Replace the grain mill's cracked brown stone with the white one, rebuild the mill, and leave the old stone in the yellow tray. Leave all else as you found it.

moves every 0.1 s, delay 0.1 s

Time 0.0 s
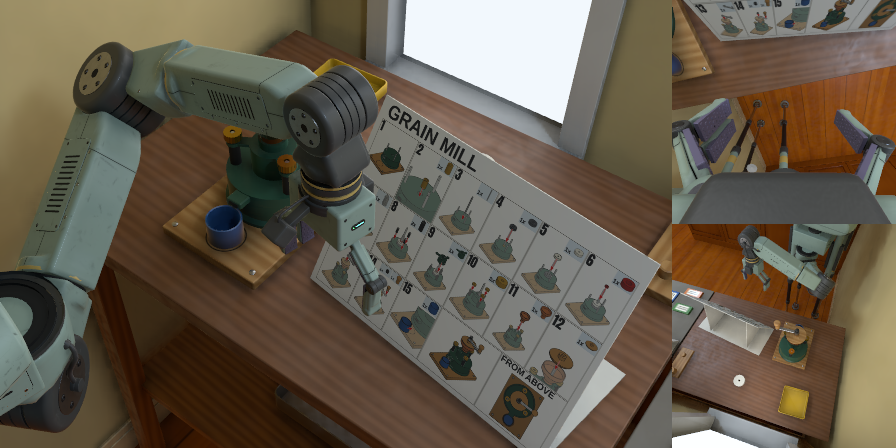C546 R498688416500600500564500423120e434662469

hold
R500497500
R500490500e500491500
R500482500e500482500
R500476500e500476500
R500476500e500476500
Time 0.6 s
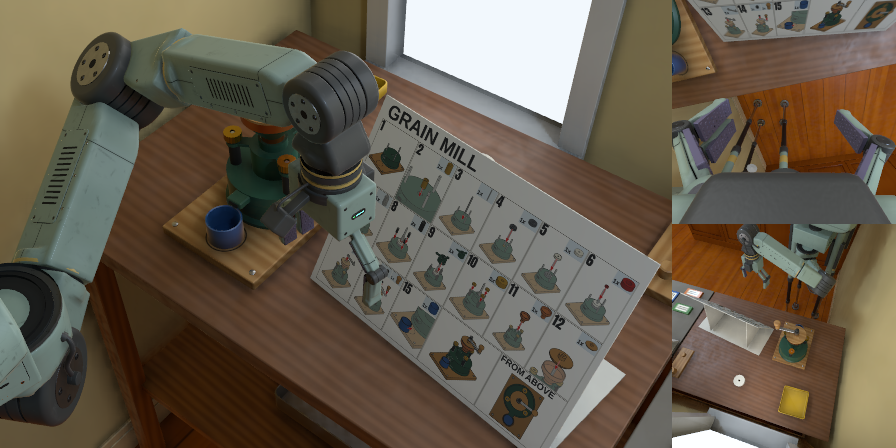C546 R498683416500600500564500423120e434658469

R500479500e500478501
R500487500e500485501
hold
hold
hold
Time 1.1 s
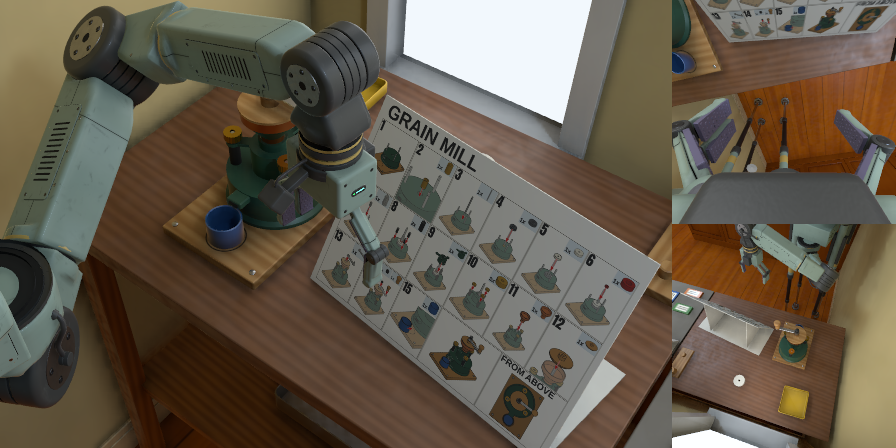C546 R498676416500600500564500423120e434650469

hold
hold
B501499502
B503494508
B506487518
B510479529
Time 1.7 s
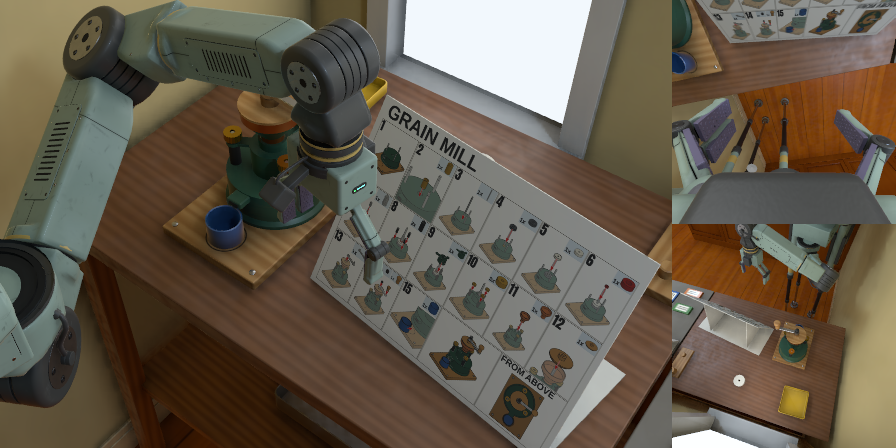C546 R499676417500600500565500424120e434650469

B513472538
B517467545
B519463550
B520461554
B521459556
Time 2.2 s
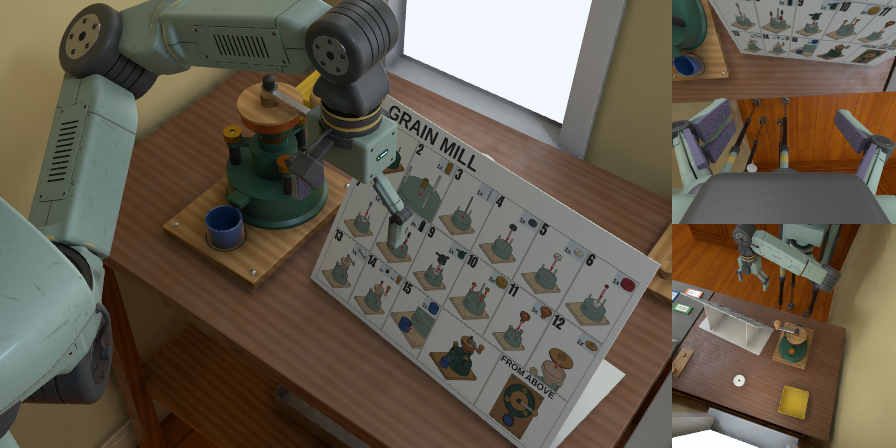C546 R504676430500600500576500435120e432650471

B521459558
B520461554
B518465549
B516469542
B512475535
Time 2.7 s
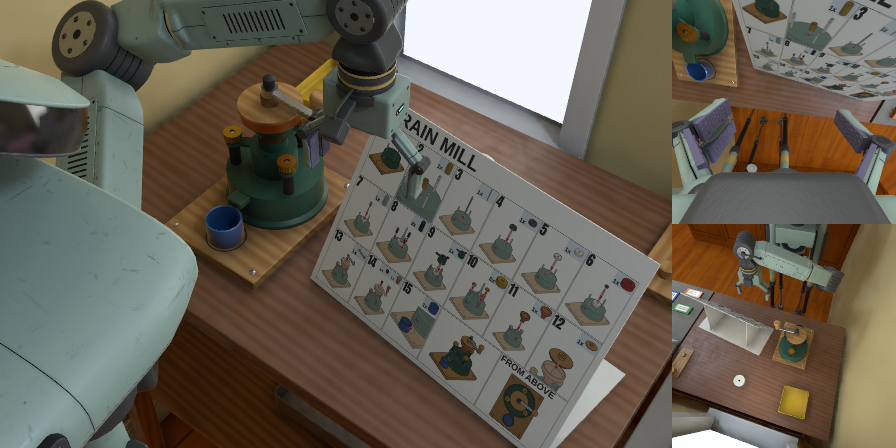C546 R508676446500600500587500450120e430650473

B508482525
B505490515
hold
hold
hold
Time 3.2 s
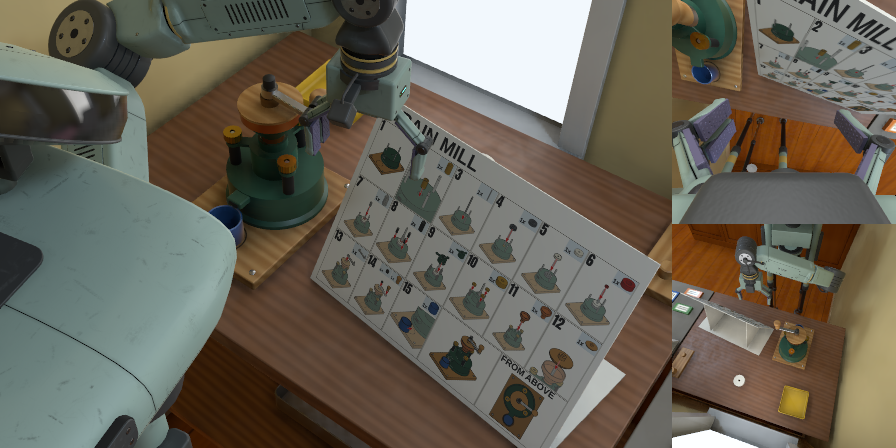C546 R509676452500600500590500456120e428650474

hold
hold
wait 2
R495498507500498500460
R490495516500496500460
R482491529500493500460e479500496
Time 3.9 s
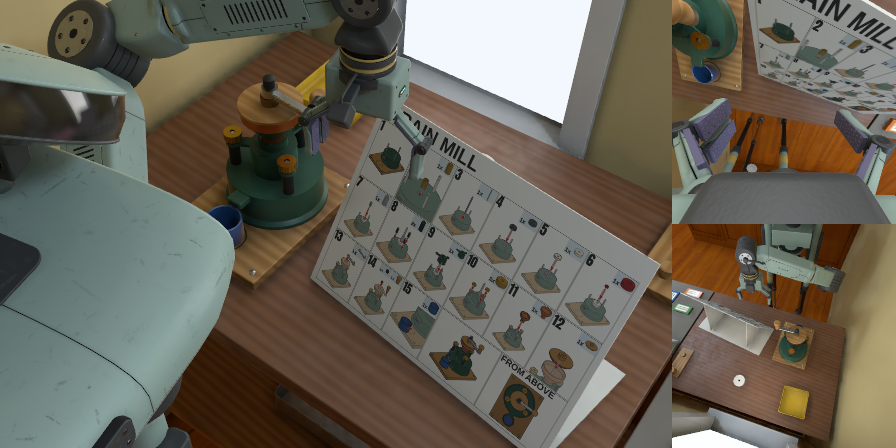C546 R508676453500600500590500457120e428650474

R475488539500491500460e469491488
R470487546500490500460e467490486
R468485549500489500460e472495489
R469485549500489500460e480500493
R470486549501489500460e483497492
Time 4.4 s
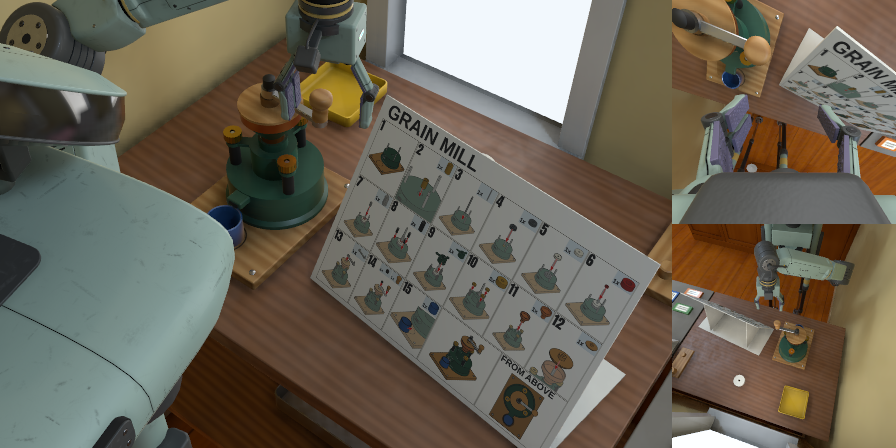C546 R496670472500600499596500471081e414648470

R470486548501489501460e485490488
R469486548501489501500e488486487
R472491543501490501500e491489490
R478498536501492500500e493495494
R487506523501495500500
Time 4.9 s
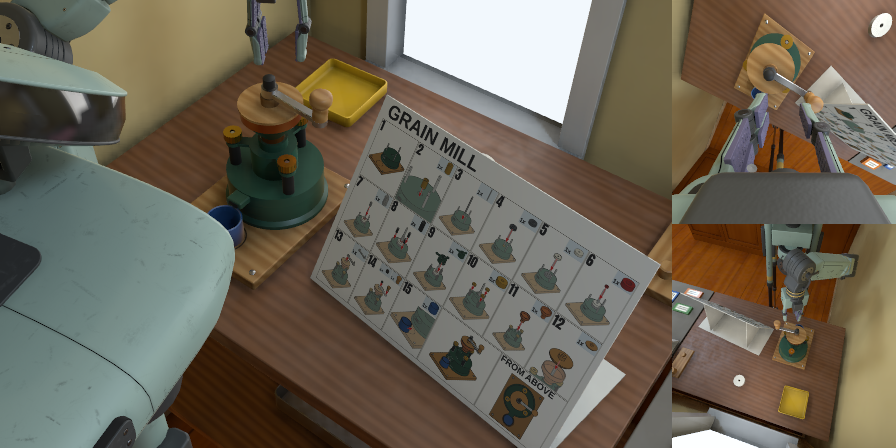C546 R480663496500600499599500490036e407644465

R494512511501497500500
R498511503
R500506501
hold
hold
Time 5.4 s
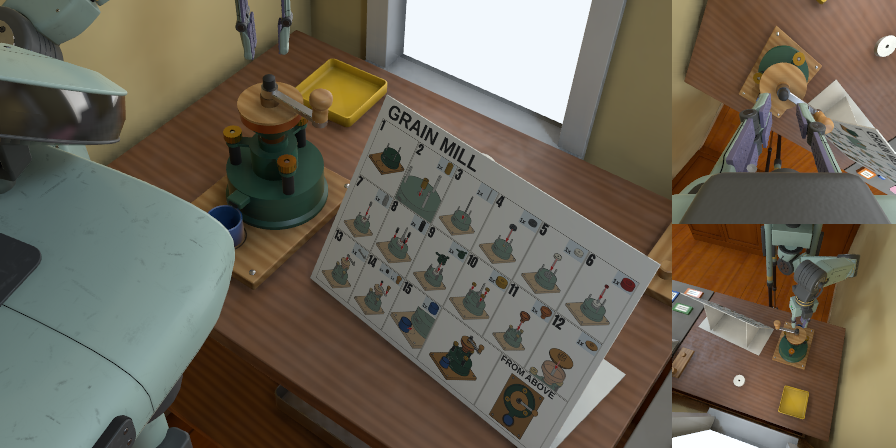C546 R476667503500600500600500495032e405646465

R500500500
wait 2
R500509500
R499518500
R499527501
R499530501
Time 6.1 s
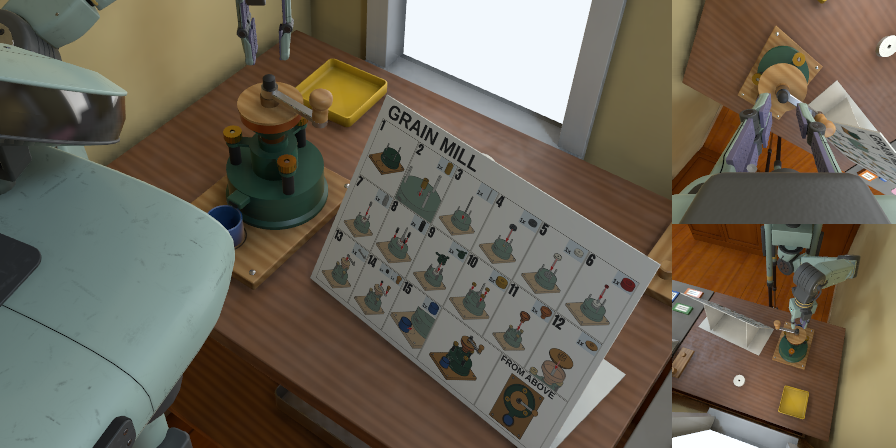C546 R476670503500600500600500495032e404647465

R499526500
R499517500
R500508499
hold
hold
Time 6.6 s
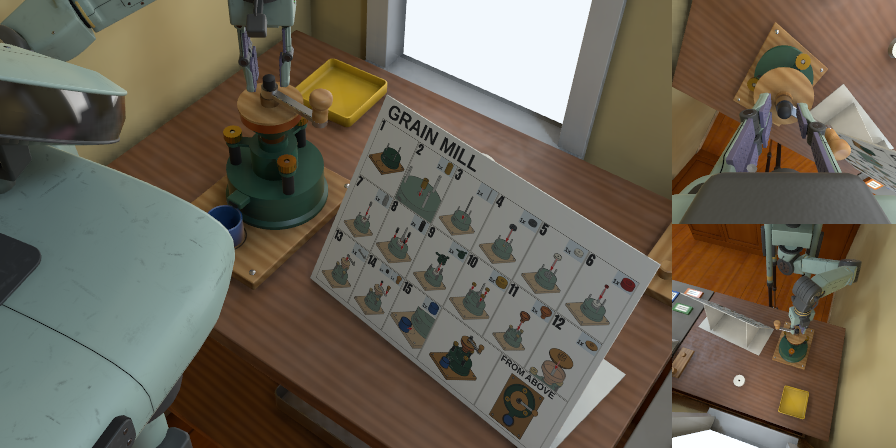C546 R476681503500600500600500495032e400653466

R500500500500500500477
hold
hold
hold
hold
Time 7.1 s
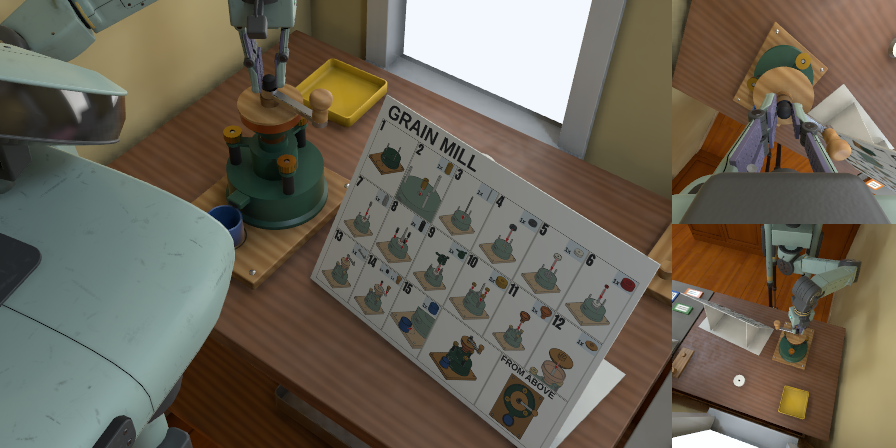C546 R476681503500600500600500495016e400653466

hold
hold
hold
hold
R500500501500500500504
hold
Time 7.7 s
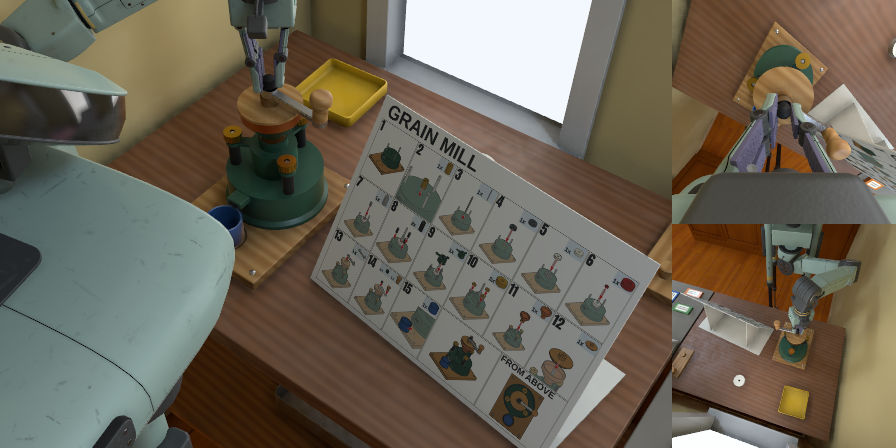C546 R476681503500600500600500495016e400653466

hold
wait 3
R500497500
R500494500
R500491500
R500488500
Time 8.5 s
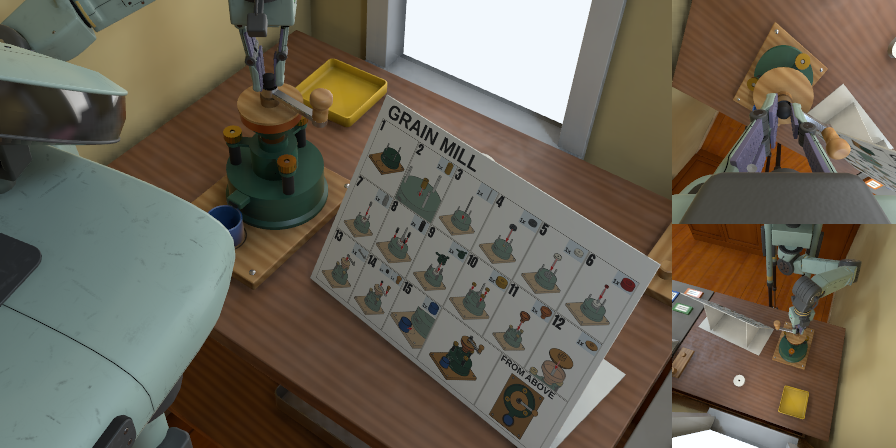C546 R476680503500600500600500495016e400653466

R500484500
R500479500
R500480499
R500487500
R500493500
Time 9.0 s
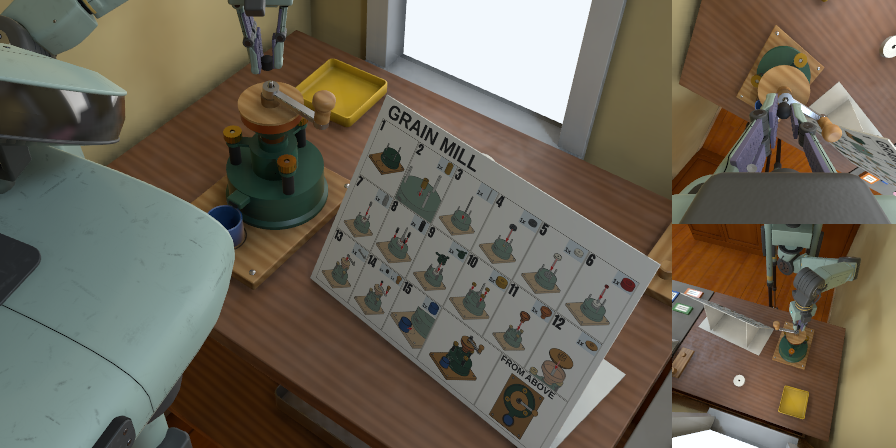C546 R476672503500600500600500495016e403649465

R500496500
hold
R500500500
hold
hold
R498505506500499500500
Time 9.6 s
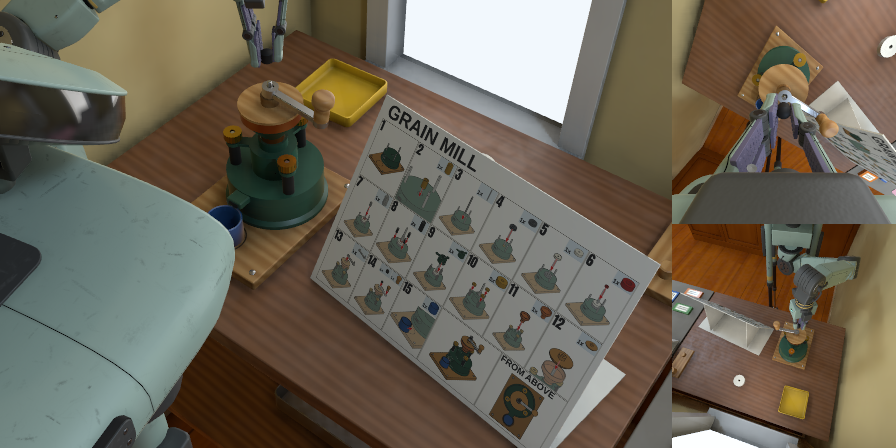C546 R476670503500600500600500495016e403648465

R497510513500498500500
R495519524500496500500
R493526533500495500500
R492532539500494500500
R491534542500494500500
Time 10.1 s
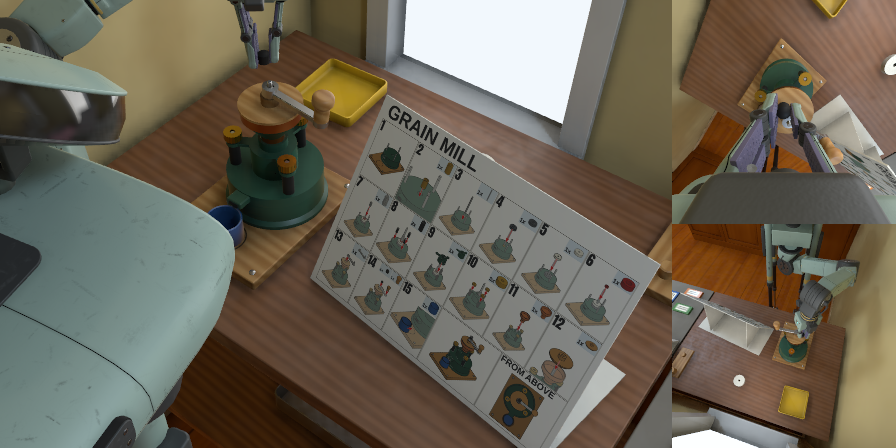C546 R474679514500600499600500501016e404652467

R491536541501493500500
R491537539501494500500
R492540536501494500500
R493544534501495500500
R494547529501495500500
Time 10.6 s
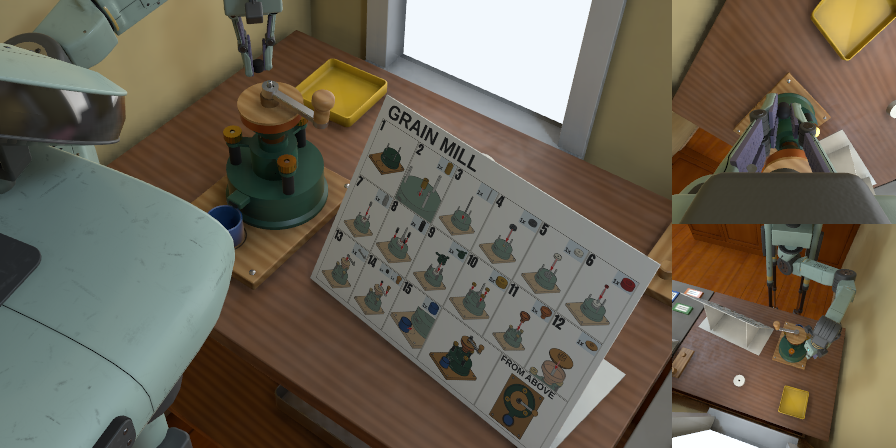C546 R469698533500600499599500512016e407661473

R495548524501496500500
R496550519501497500500
R497553515501498500500
R498551510
R499547506501499500500
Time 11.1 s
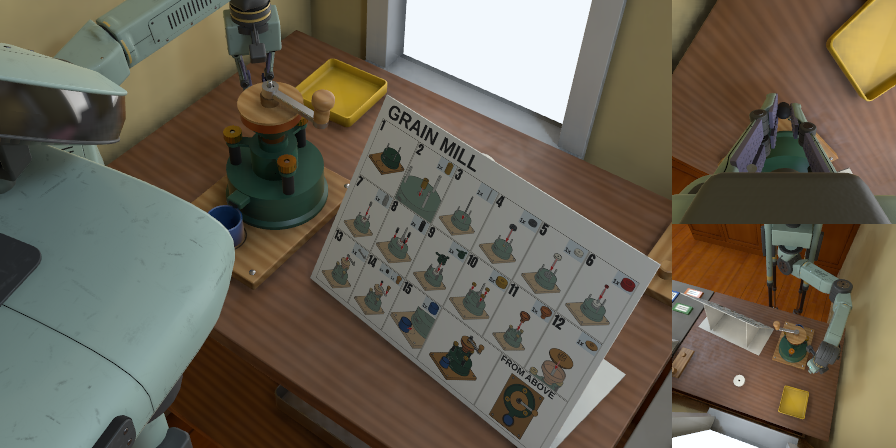C546 R467724544500600499598500517016e408674476

R499537503
R500527501
R500516501
R500511500
R500506500
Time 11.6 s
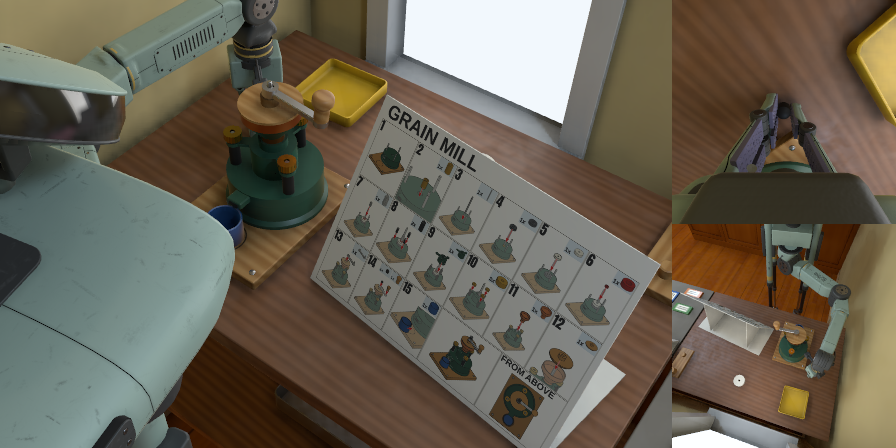C546 R467739545500600500598500518016e408682477

R500502500500500500516
R500502500
R500501500
hold
hold
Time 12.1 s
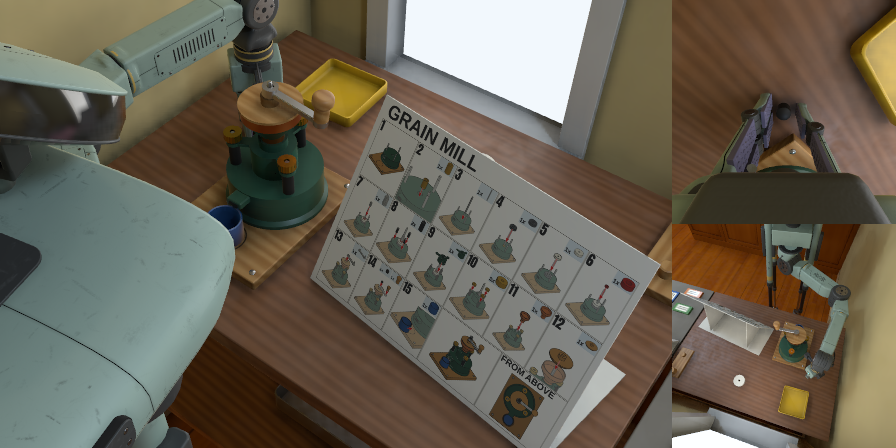C546 R467740545500600500598500518032e407683477

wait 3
R500494500
R500486500500500500497
R500475500
R500466499
R501455497500499500500
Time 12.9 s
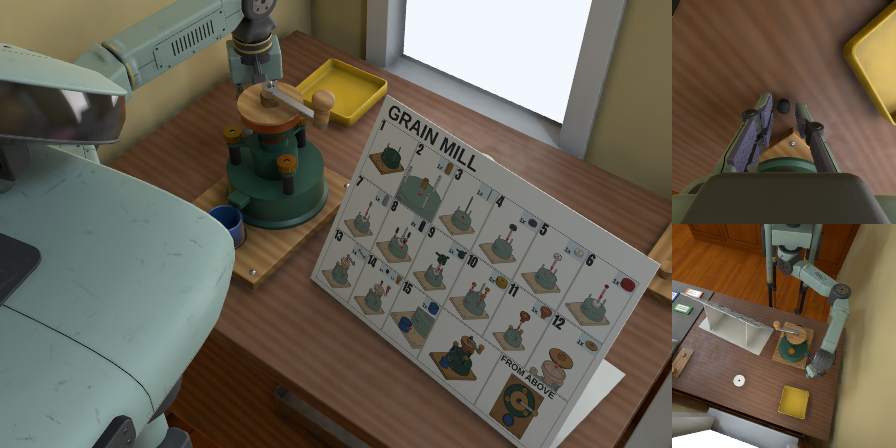C546 R467734545500600500598500518029e408680477

R503447494500497500500
R504445490500495501500
R506447486501494501500
R508447481501492500500
R509450477501490500500
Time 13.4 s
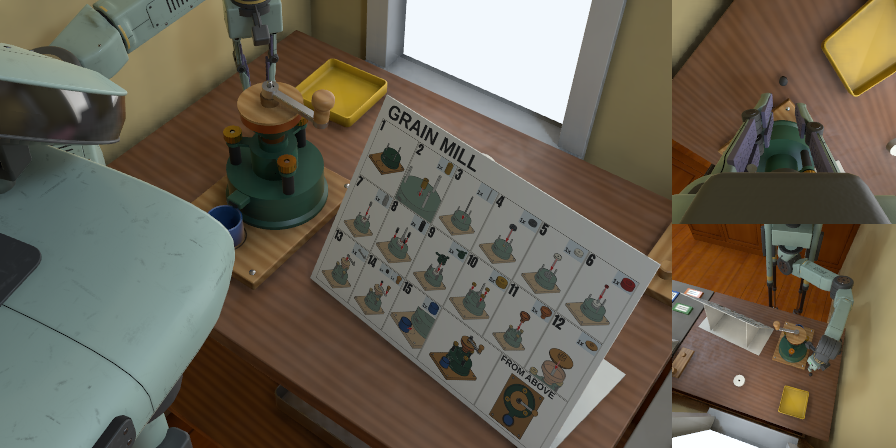C546 R468709541499600501597500524029e409667475

R510453472501488501500
R512456468501486501500
R513460464502484501500
R514464461502483501500
R516467457502481501500
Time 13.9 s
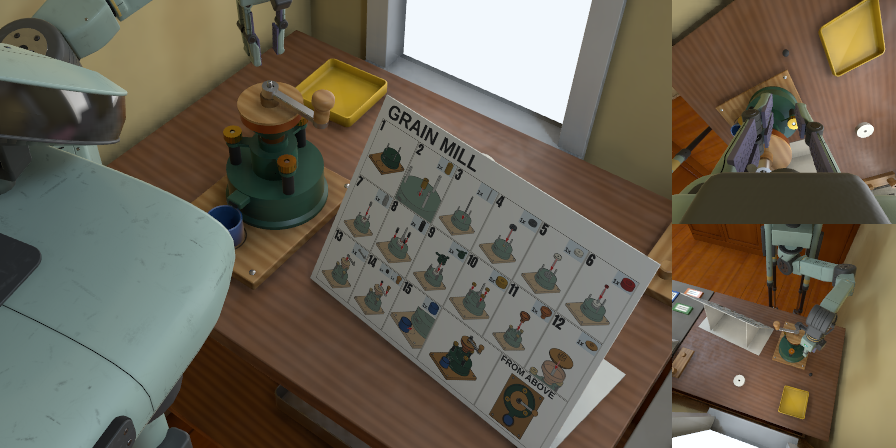C546 R474685526498600504589500545029e408653470

R517471455501480502500
R517478454501480502500
R517486455501481502500
R513504464501484501500
R509521474500488501500
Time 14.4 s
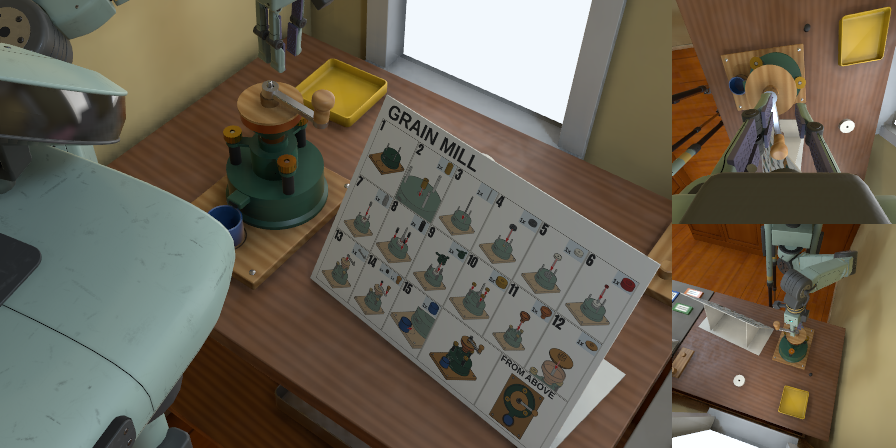C546 R482672504493600507569500572029e409641464

R505531486
R502530495499498500500
R500524499
R500517500e496504501
R500509500
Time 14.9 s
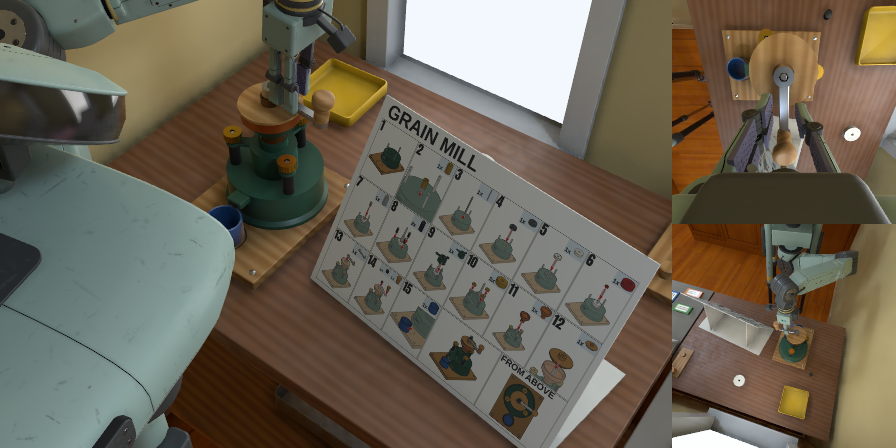C546 R485684496491599506561500579029e407643464

hold
R500500500
R500500500500500500479
hold
hold
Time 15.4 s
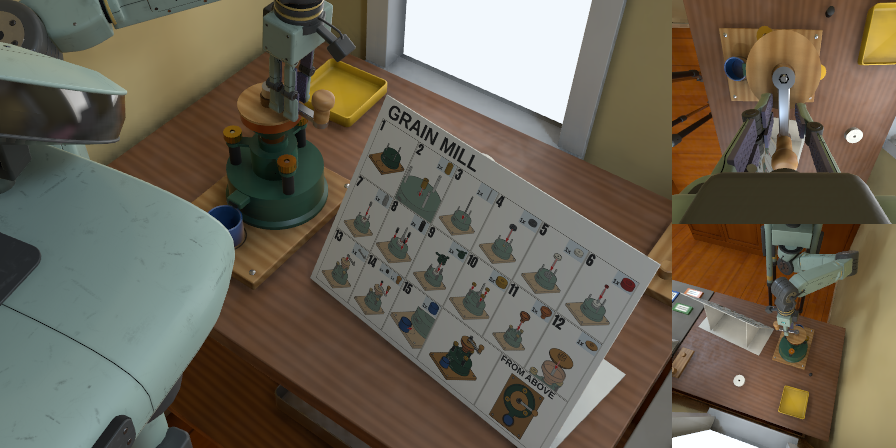C546 R485686496491599506561501579027e406643464

hold
hold
hold
hold
hold
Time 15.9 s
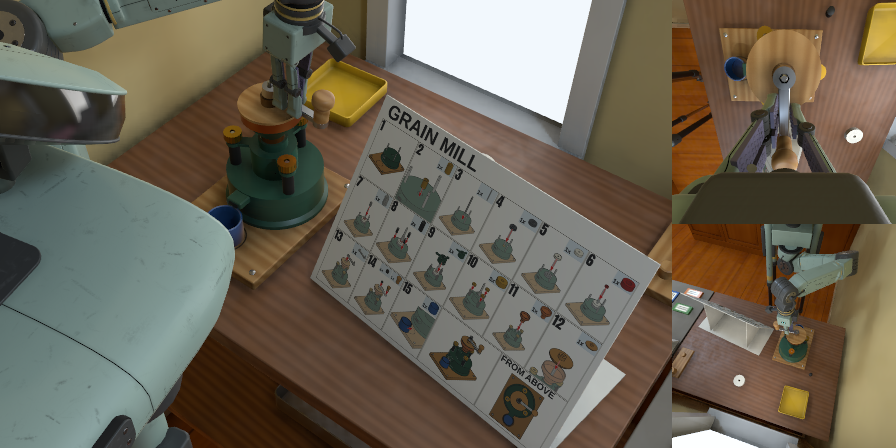C546 R485686496491599506561501579014e406643464

hold
hold
R499499501498500497500
R499497501497500495500
R498496501496500494500
R498495501496500495500
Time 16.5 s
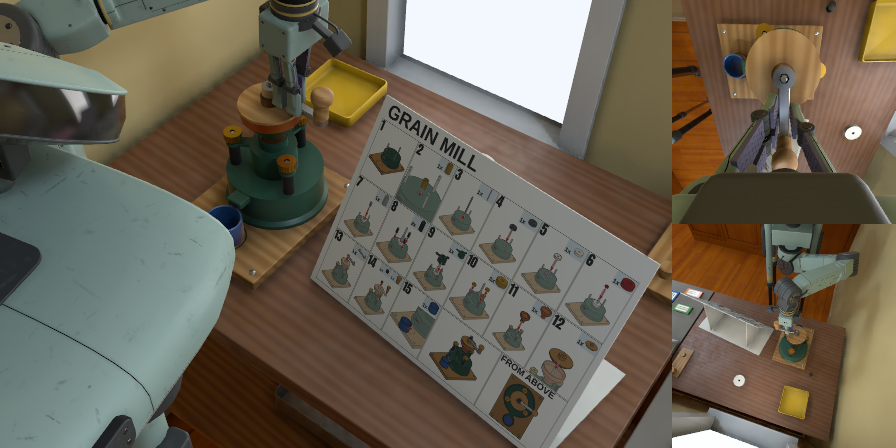C546 R485686497496600503561500579013e405644464

R499493501497500497500
R500490500
R500488499
R500487499
R500486500
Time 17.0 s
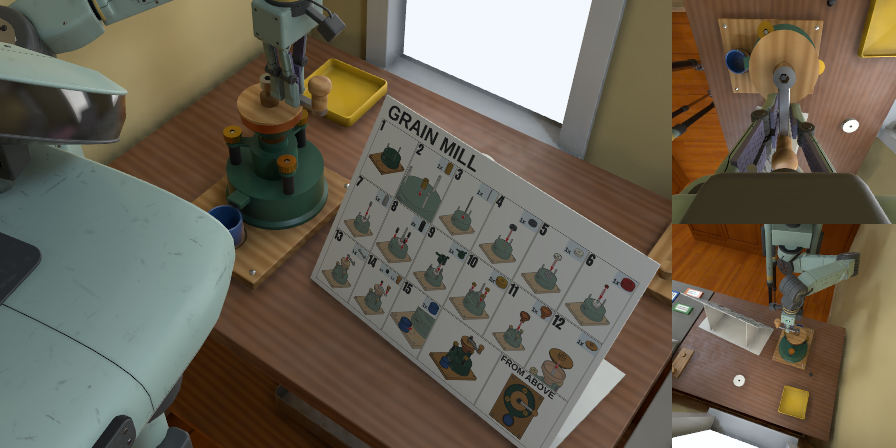C546 R484681497499600500561500579013e404645464

R500486501
R500489500
hold
hold
hold
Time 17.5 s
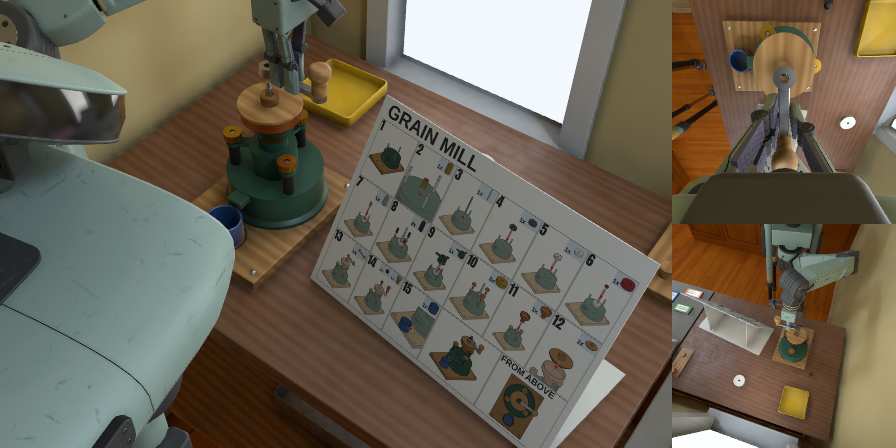C546 R484677497499600500561500579013e405643463

R500492502
R501487505500500499500
R501493514500501499500
R502507524500502500500
R503521535500503500500
R503530542500503500500
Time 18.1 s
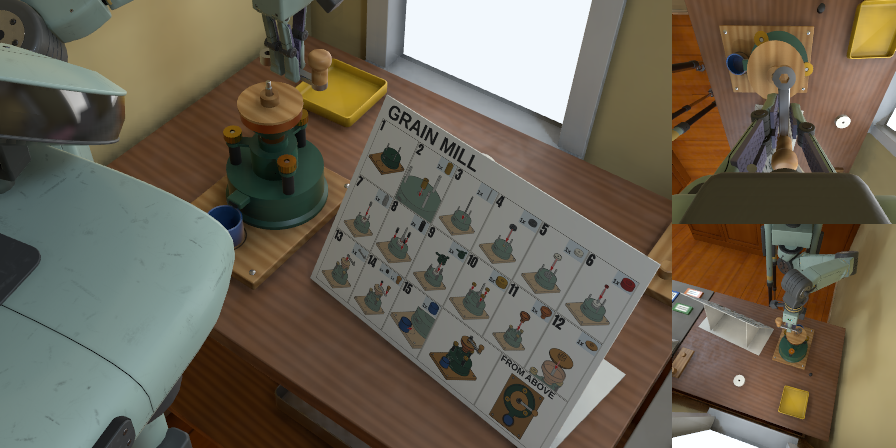C546 R485675502500600500562500578013e408643465

R503535545501503500500
R503537545501503500500
R503540542501503500500
R503544539501503499500
R502547534501503499500
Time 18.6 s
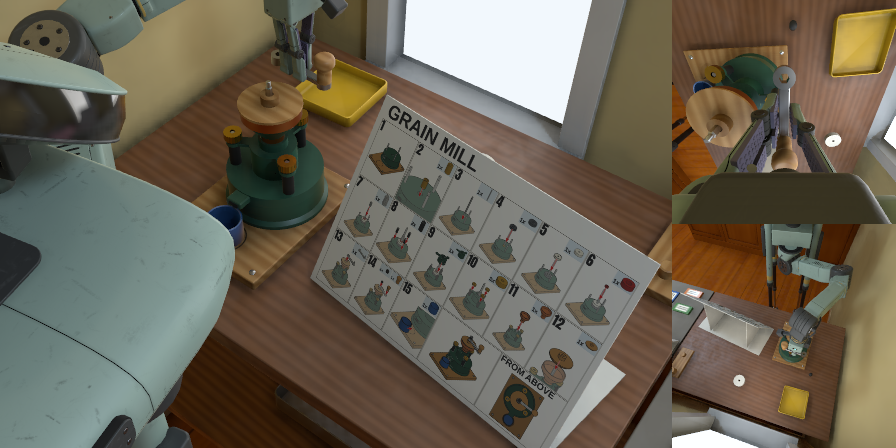C546 R486693524500600499566501575013e416654473

R502550530501502500500
R502553525501502500500
R502555520
R501556514
R501553508
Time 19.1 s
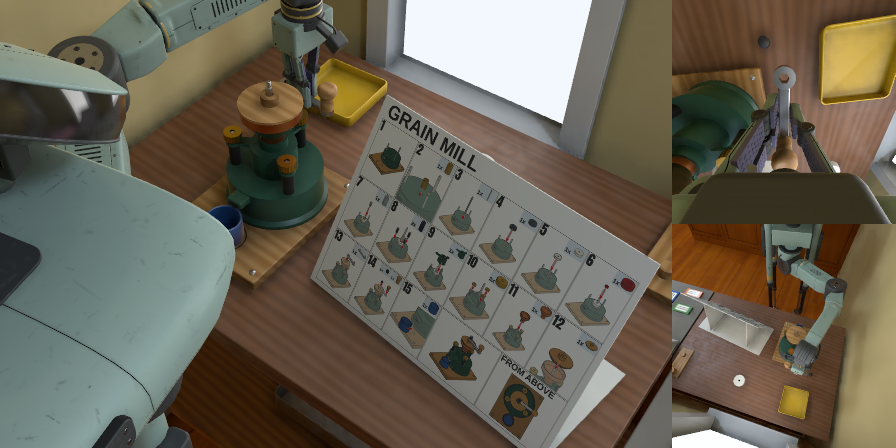C546 R487719538500600499569501572013e420668479

R500543504
R500531502
R500519500
R500512500
R500506500
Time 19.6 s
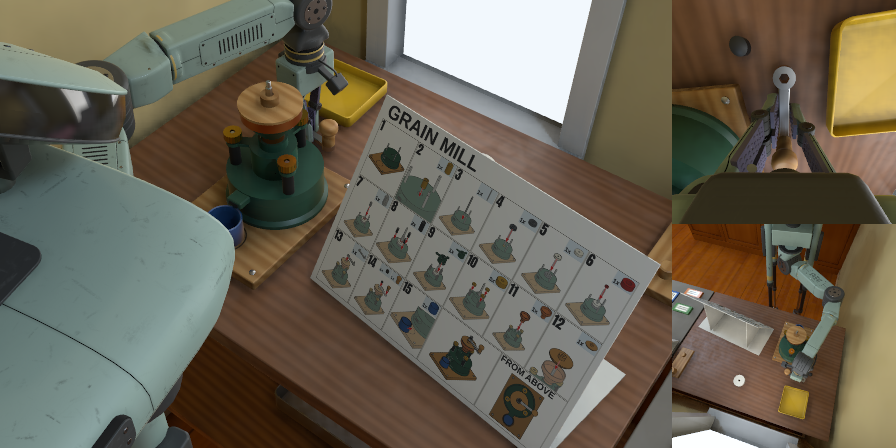C546 R488738541500600500569500572013e420678481

R500503500500500500516
hold
hold
hold
hold
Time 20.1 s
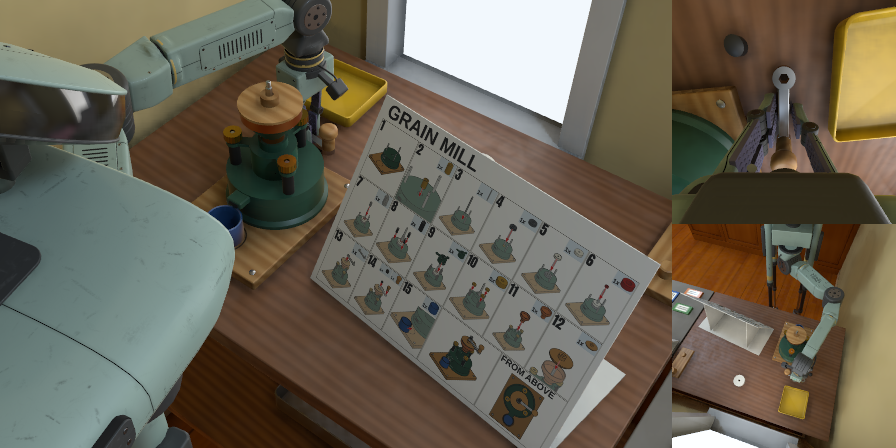C546 R488740541500600500569500572024e420679481

hold
hold
hold
R499494500
R499486500500500500512
R500473500
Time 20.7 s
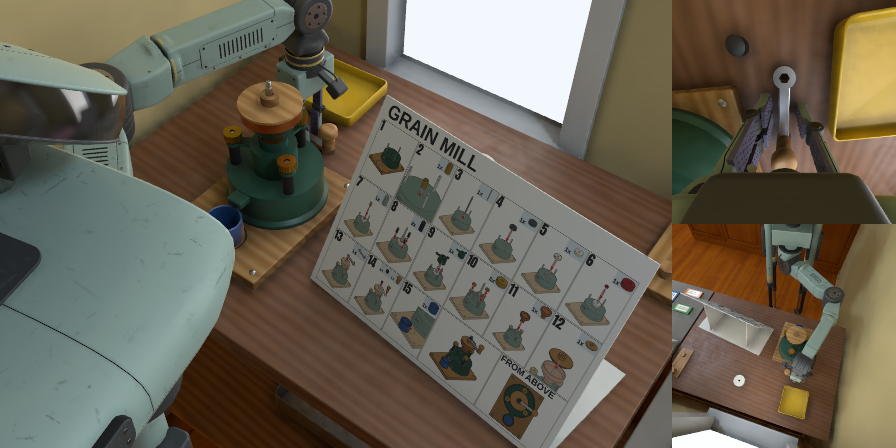C546 R487739541500600500569500572030e420678481

R500463500
R501453499500501500500
R500445498500502500500
R498442494500504500500
R496443489500507500500
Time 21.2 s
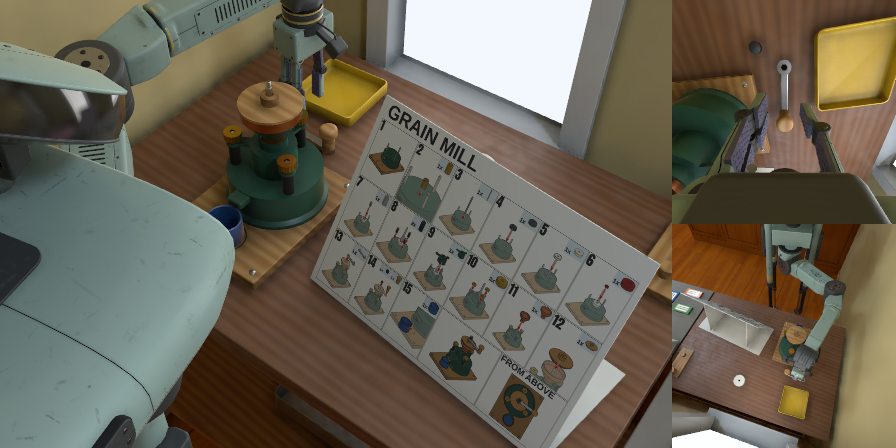C546 R487717540500600500570500571041e421669479

R494445483499511500500
R493447478499514500500
R492451472500518500500
R490456466500522501500
R488460461499526501500
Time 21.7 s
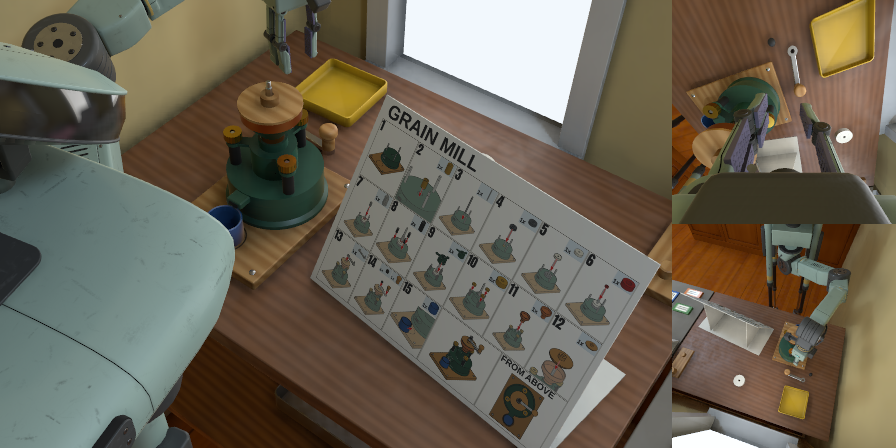C546 R484690530501600501585499552041e418655475

R487464457499528500500
R486471455499529500500
R486480456499528500500
R489498464499523500500
R492517475499517500500
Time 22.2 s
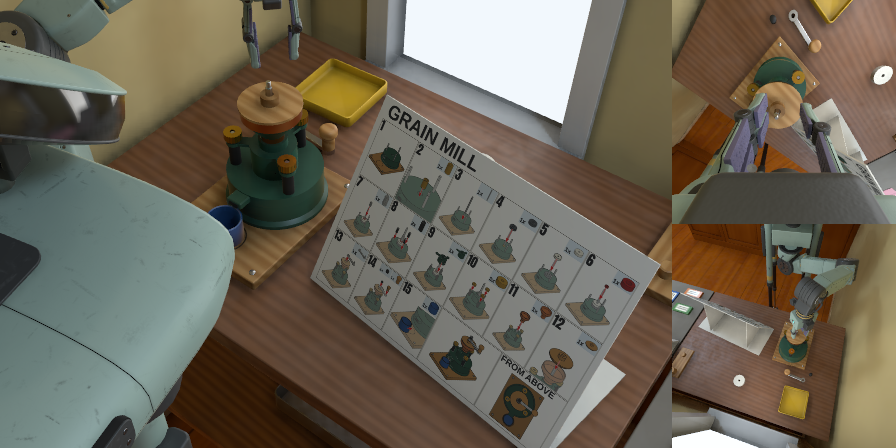C546 R477675508501600501600499506041e406649467

R496530488499509501500
R499532496
R500526499
R500518500499500500479
R500509500
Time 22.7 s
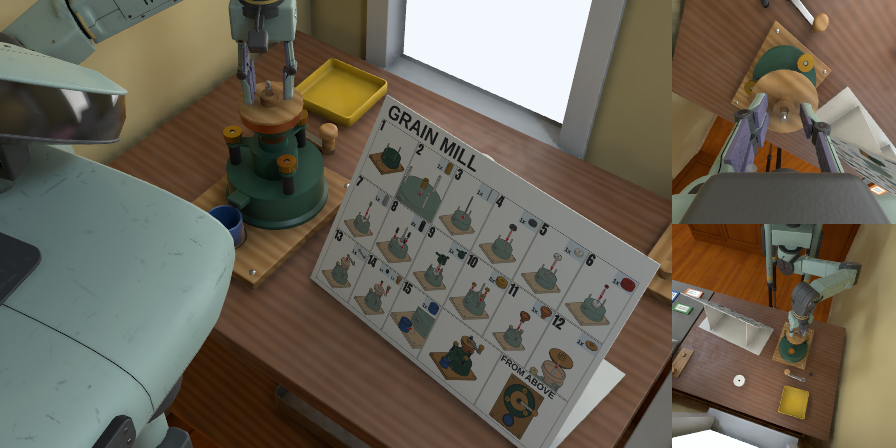C546 R476688503500600500600500495041e399656467

hold
hold
hold
hold
R500500500500500500494
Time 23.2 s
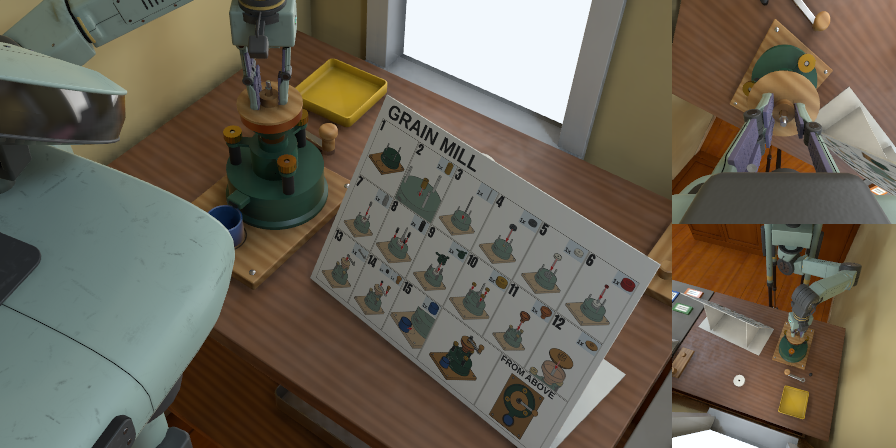C546 R476689503500600500600500495026e398658467

hold
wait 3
R500494500
R500486500
R500475500
R500468500
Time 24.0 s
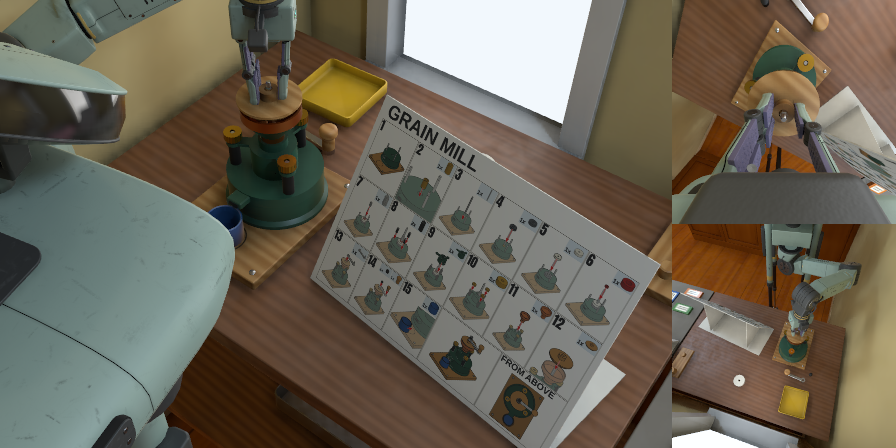C546 R476685503500600500600500495025e399656467

R499463501e509479495
R497464503500499500500
R491475511500496500500
R483490521500493500500
R473504532500490500500
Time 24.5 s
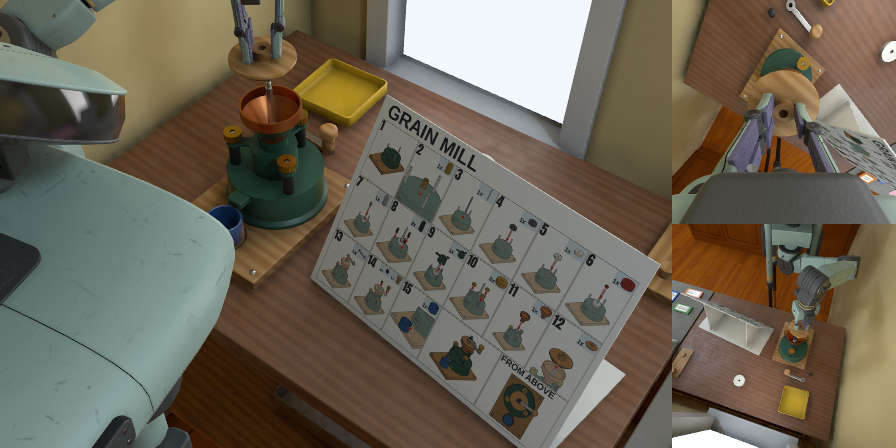C546 R474670506500600500600500498025e403648465

R467512537500488500500
R466520538501488500500
R468526536501489500500
R472533533501490500500
R476540529500491500500
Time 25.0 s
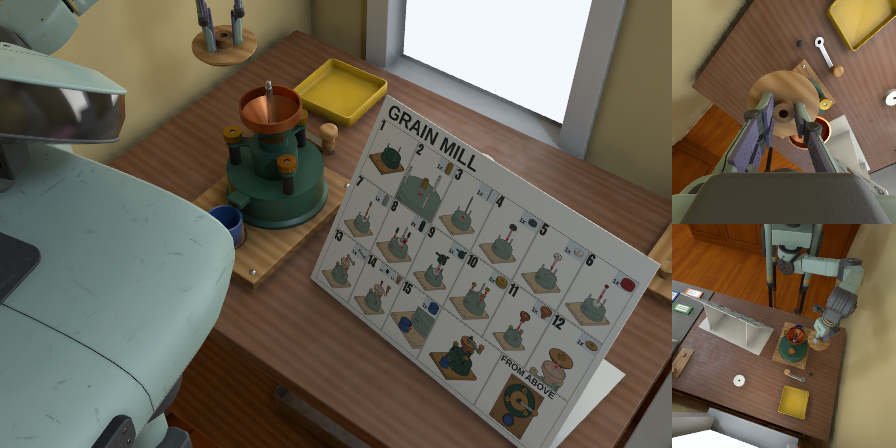C546 R457679524500600499598500518025e399653465

R481546522501492501500e489519501
R485549517501494501500e488510496
R490553511501496500500e487512496
R494555507
R498556503
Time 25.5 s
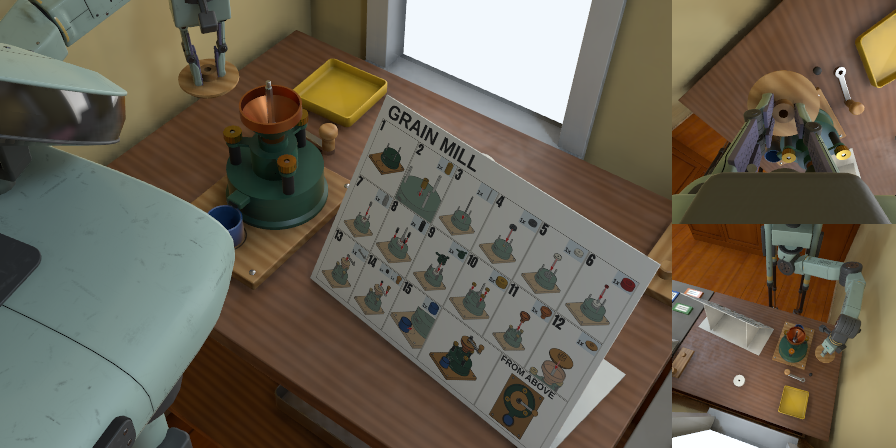C546 R449703533500600500596500529025e394660466

R499555501
R500552499
R500550499
R500539500
R501526500
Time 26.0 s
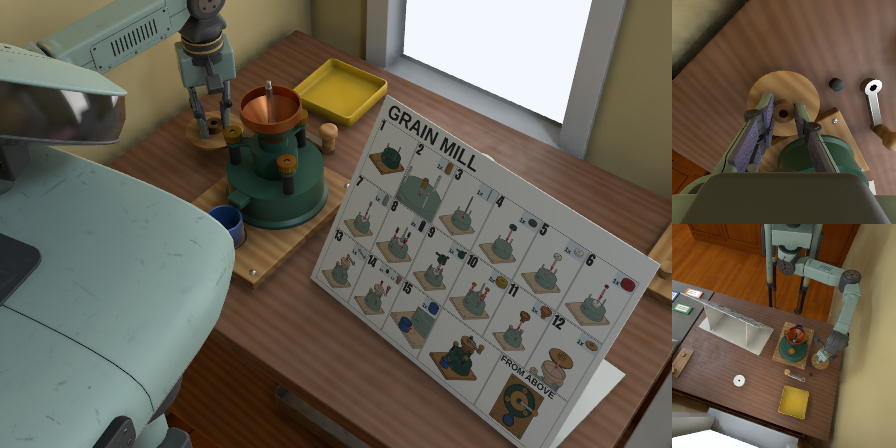C546 R449730534500600500596500529025e389674466

R500516500
R500511500
R500506500
R500502500500500500516
hold
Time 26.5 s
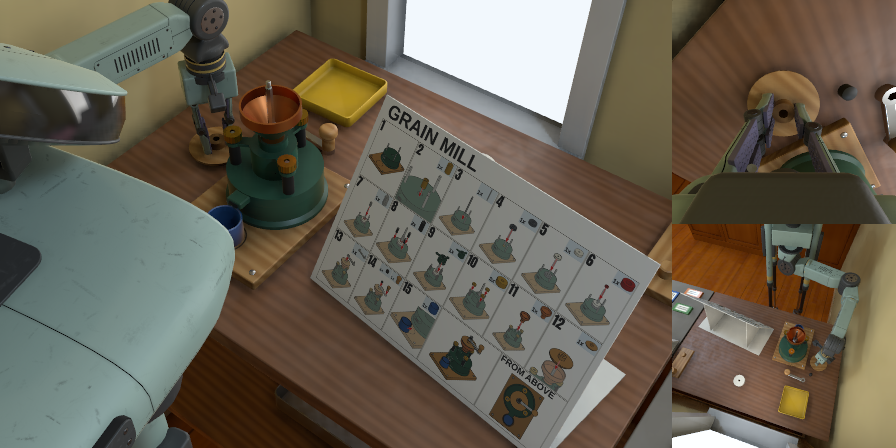C546 R449737534500600500596500529026e389678466

R500500500
hold
hold
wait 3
R500494500
R500486500500500500540
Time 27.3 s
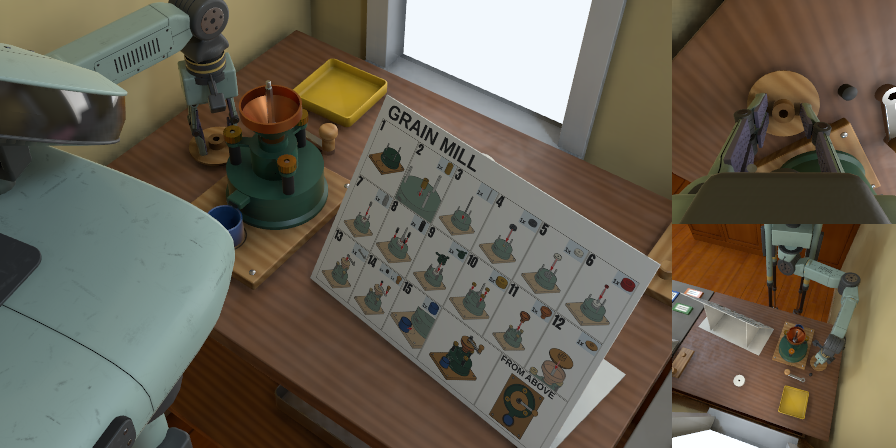C546 R449737534500600500596500529042e389678466

R500473500500500500540
R500463500500500500540
R501453499500500500540
R503446497500501500540
R506444493501504501540
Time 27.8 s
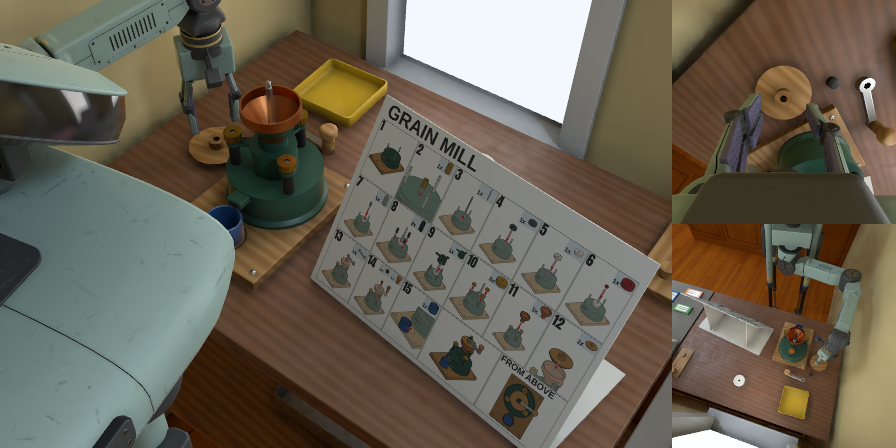C546 R449722534500600500596500529061e390671466

R510446488502507501536
R516449481503511501500
R522454475505514501500
R527462469506517501500
R531470465507520500500
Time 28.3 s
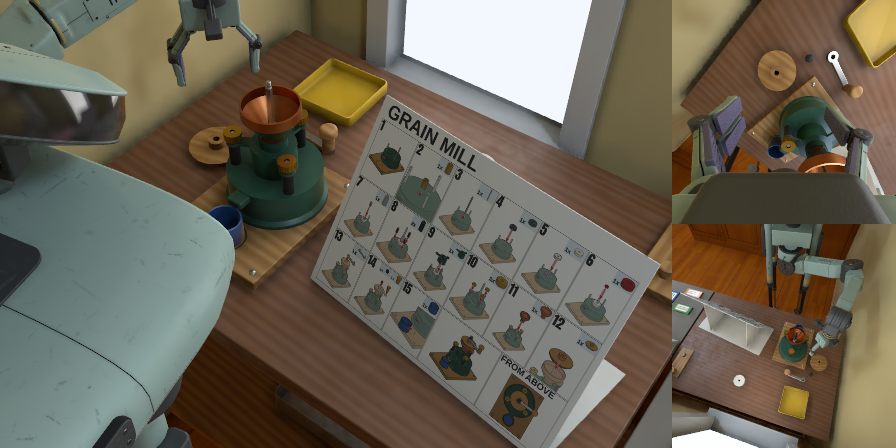C546 R456695526499600505599500514105e392657463

R534479461507522500500
R536486459507523499500
R532497464506520499500
R524507474504515499500
R515519485502510499500
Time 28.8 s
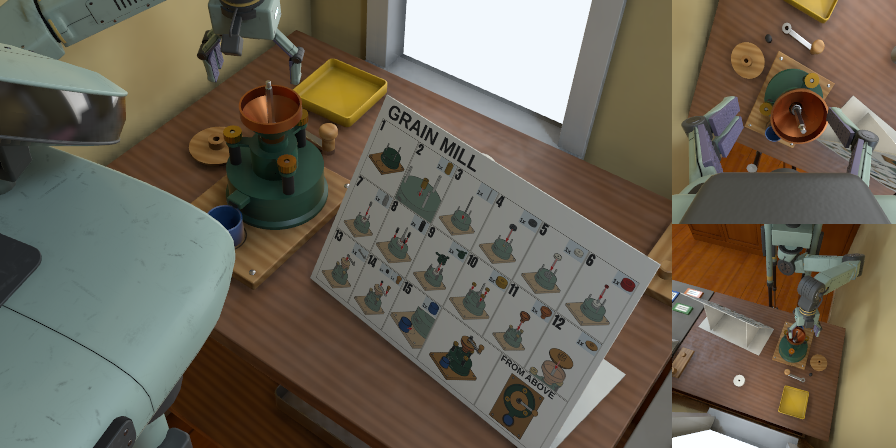C546 R472685507503598518598501478106e392652460

R506525494
R501525498
R500517499500500499480
R500509500
hold
